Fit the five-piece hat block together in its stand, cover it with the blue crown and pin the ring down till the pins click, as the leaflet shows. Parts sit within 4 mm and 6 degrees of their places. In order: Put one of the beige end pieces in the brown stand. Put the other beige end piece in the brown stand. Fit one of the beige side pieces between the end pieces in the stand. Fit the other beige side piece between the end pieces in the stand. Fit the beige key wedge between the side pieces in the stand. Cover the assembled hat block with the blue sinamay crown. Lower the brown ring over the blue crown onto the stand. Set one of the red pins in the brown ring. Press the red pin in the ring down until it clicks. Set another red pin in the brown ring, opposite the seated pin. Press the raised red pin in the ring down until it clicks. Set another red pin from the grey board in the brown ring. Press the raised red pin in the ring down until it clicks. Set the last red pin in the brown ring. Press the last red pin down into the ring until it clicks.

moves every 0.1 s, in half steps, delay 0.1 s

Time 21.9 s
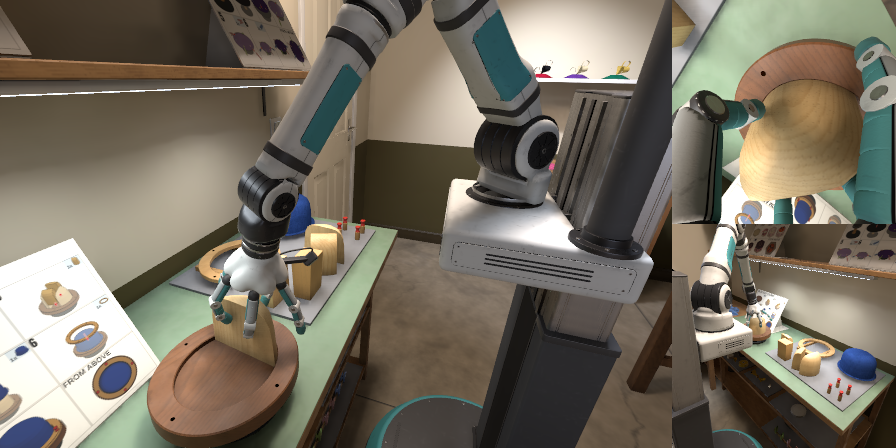C523 R464597375478597511456501410066t500458647i596469641m525532647r476532646l405469641e537456394

Rt500501500i509497494m499500500l489497492
Ri507497494r501499500l493498494
Ri506498495
Rr501499500
hold
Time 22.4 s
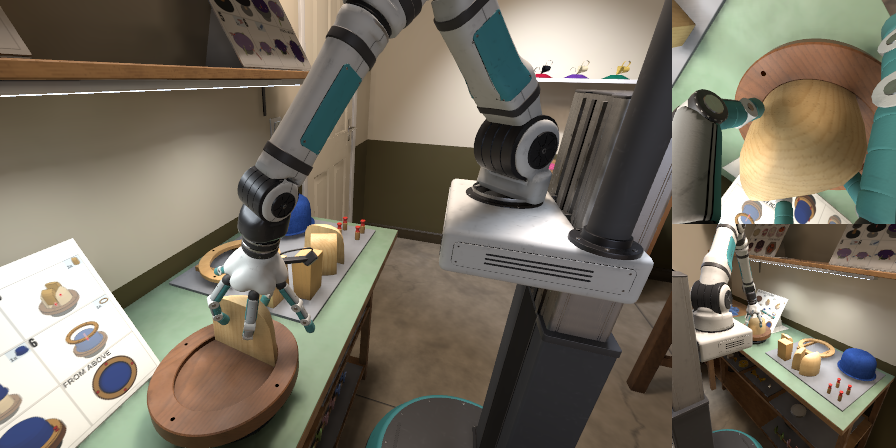C523 R464597375478597511456501410069t500458647i609464632m525534647r475535647l388464630e537456394

R501492501
R501472501i501500499
R503446503
R504418502l499500499
R505400506499504501500
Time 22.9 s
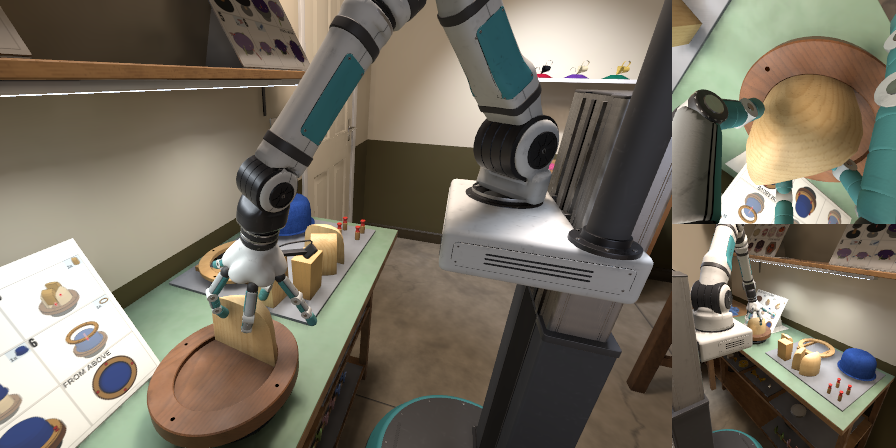C523 R464591375478597511457501410069t500458647i613464629m525534647r475534647l388464630e540453396

R510406526494522505500
R516426550490540507500
R520460569487550504500l498499498
R522492577489554500500
R522508577492554497500
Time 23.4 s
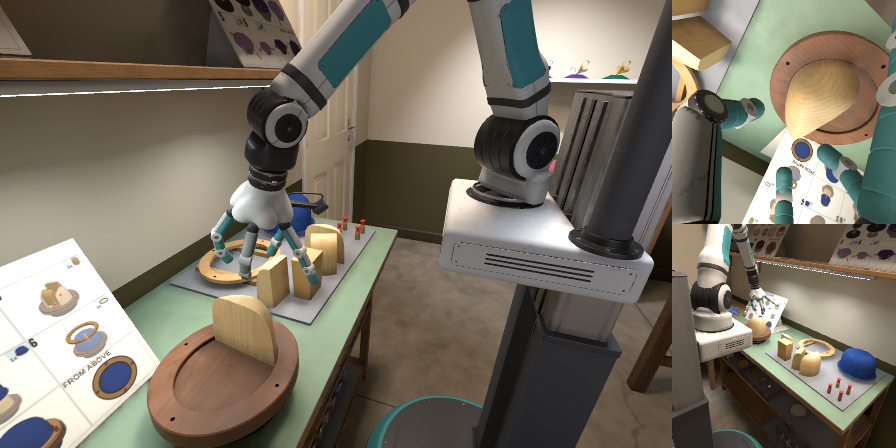C523 R467571385477597510435493424069t500458647i613463629m525534647r475534647l389464631e555443405

R521510576492554497500l499500499
R521510573493556498500
R522510572493556498500
R521508570492554500500
R520508569492554500500
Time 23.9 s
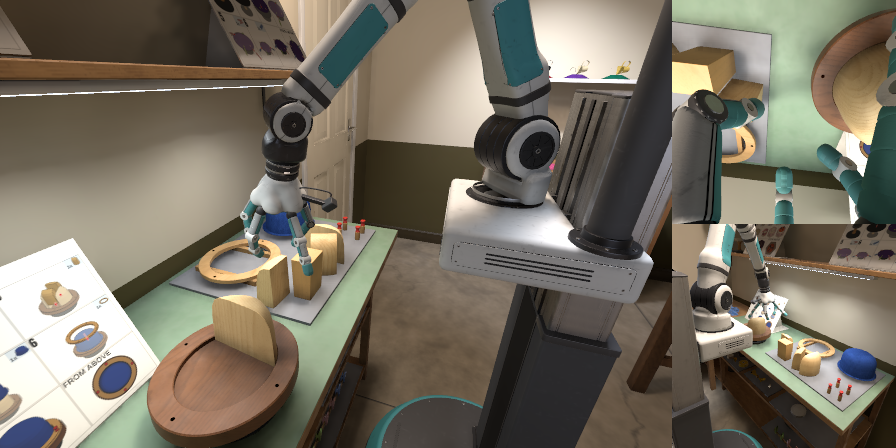C523 R473574405485598512406490467069t500458647i613463629m525534647r475534647l388464630e556442411

R520508566494556500500l498499498
R520508563494556500500
R520508563494554500500
R520506563494554500500l500500499
R520508563496556501500
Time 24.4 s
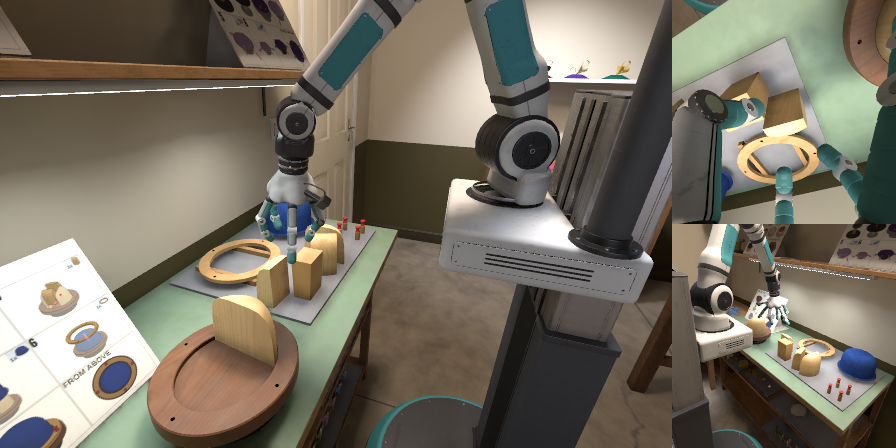C523 R477576420491599511402489514069t500458647i613463629m525534647r475534647l387464629e555442416

R519508562496556501500
R519508562496554501500l497499497
R519506562496554501500l496499496
R520506563496556501500l496499496
R519508562496556501500l496499496
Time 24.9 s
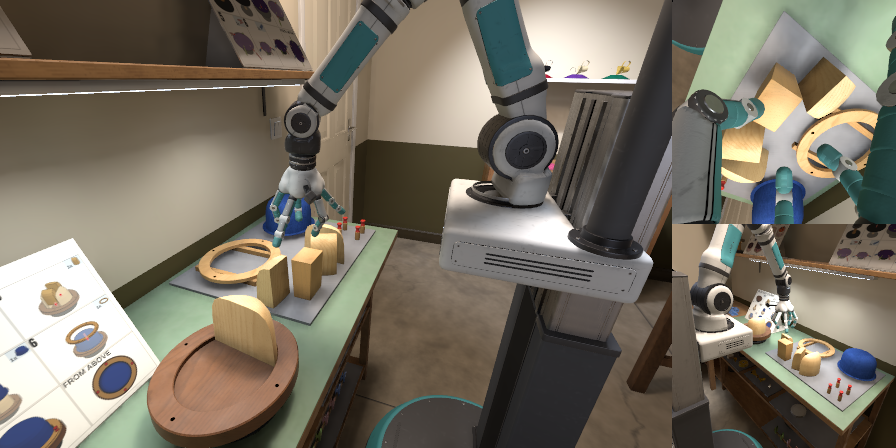C523 R482579437496599510422491561069t500458647i613463629m525534647r475534647l390465632e555443422

R520508563496554501500
R520508563496554501500l496498496
R520508563496556501500
R520508563496556501500
R521508565499554501500
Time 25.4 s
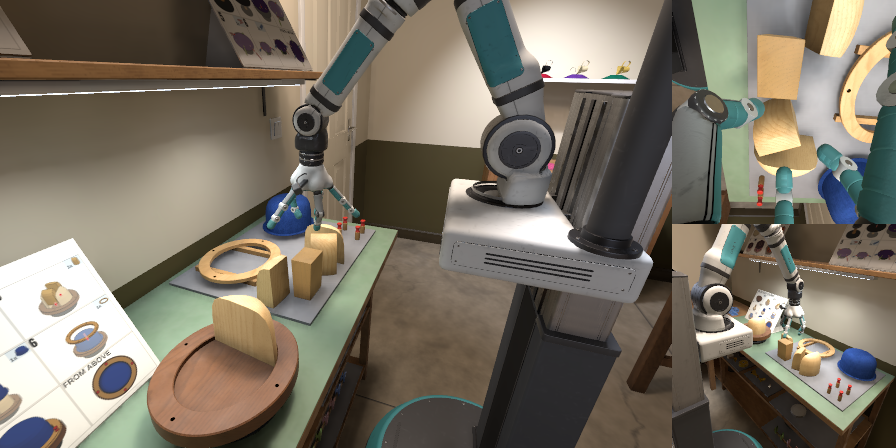C523 R487581455499600506468494595069t500458647i613463629m525534647r475534647l389464631e553444429

R521508567499554501500l499500499
R521508567497554503500l499500499
R523508569497556503500
R522508572499556501500
R522510572499554501500
